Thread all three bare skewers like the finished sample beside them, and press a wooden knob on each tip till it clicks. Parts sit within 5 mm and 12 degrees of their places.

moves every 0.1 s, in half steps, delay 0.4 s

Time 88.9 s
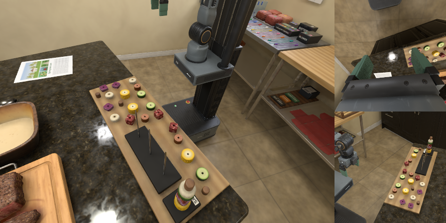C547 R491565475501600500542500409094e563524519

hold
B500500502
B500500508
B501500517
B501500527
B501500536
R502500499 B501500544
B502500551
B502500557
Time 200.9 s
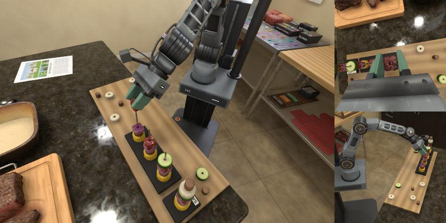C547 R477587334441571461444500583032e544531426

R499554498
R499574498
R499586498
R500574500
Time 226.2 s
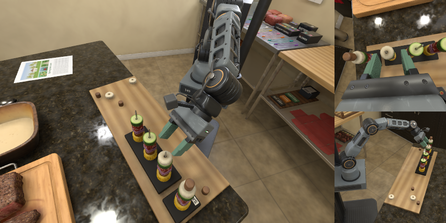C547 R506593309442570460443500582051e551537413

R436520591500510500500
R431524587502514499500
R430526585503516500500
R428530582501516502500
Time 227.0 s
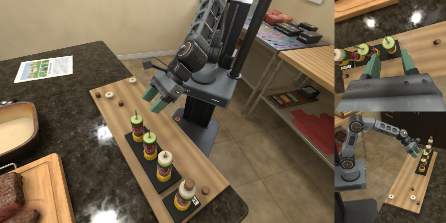C547 R485597347438571467453500588051e549527435

R419536573501518502500
R418536572500518500500
R420536570500516500500
R420536570500516500500
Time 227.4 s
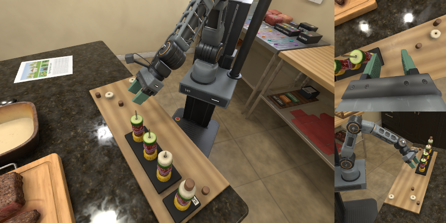C547 R469604363434571473463501593051e545527436

R420536568501516502500
R422534564501514502500
R429534559500510500500
R444526546
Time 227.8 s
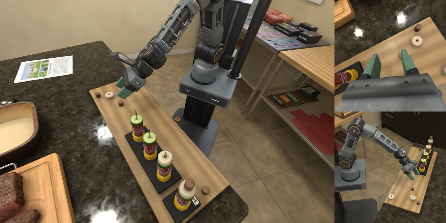C547 R454611376432571481473501596051e539529436

R461518532
R481506515501502502500
R493500505
hold
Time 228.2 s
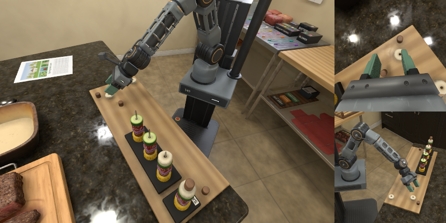C547 R437619391431571488483501599051e528533435

hold
R502522499
R500544497500500500495
R500554497
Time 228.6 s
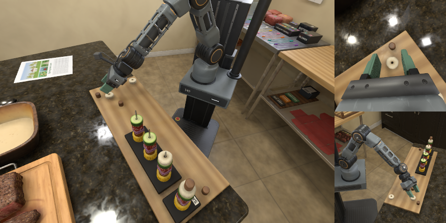C547 R433620394430571489484500599051e526534436

R499544498
R500526500500498500495
hold
hold
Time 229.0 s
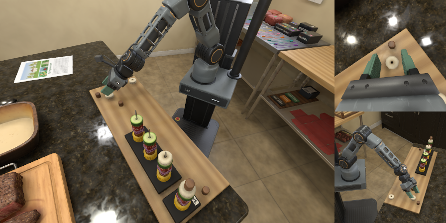C547 R433626393430571489484500599051e523537433

R500500500500500500495
R500500500
R500500500500500500495
hold
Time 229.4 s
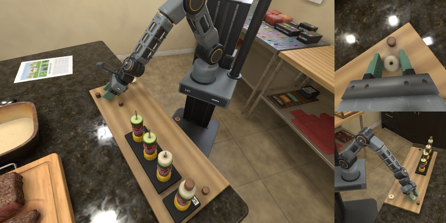C547 R433631393430571488483500599042e521538433

hold
hold
R502488499500500500497
R507476495
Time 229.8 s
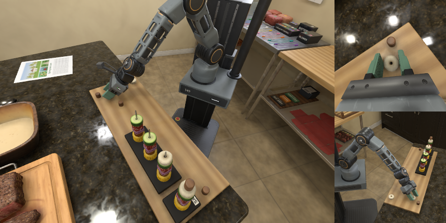C547 R433631393430571488483500599037e521538433

R517458483
R531450471500498500500
R549440451500492500500
R563440439500486500500
R572444428500480500500
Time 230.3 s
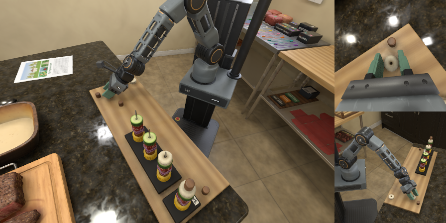C547 R434628393430571488483500599036e524536433

R574450424500478500500
R576456423502476499500
R577458422500474497500
R579460421499474498500
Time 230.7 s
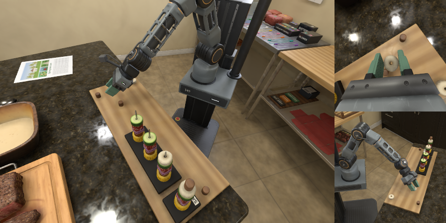C547 R443617384431570485478500598036e532532434

R579462421500474500500
R579464421500476500500
R578464419499480498500
R576464420499486498500
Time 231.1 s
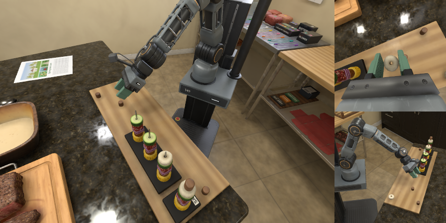C547 R461606366435571472460500592036e543528436

R575464419500490500500
R571464416
R565464415
R554466416
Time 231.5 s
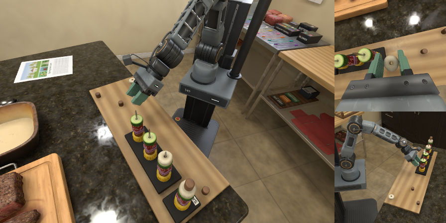C547 R477598350441571462446500584036e547527434

R539470419
R514480436
R496488456
R491494480
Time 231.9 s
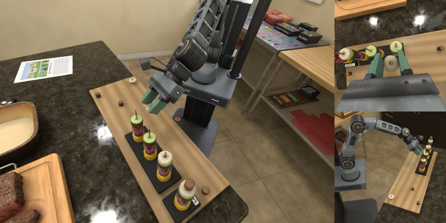C547 R492591332441571461444499583036e549530427

hold
hold
hold
hold
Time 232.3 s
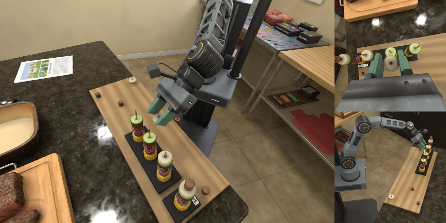C547 R495587320442571461444499583036e548534419

R487500492
R477502484
R472504481499500498500
R476504483
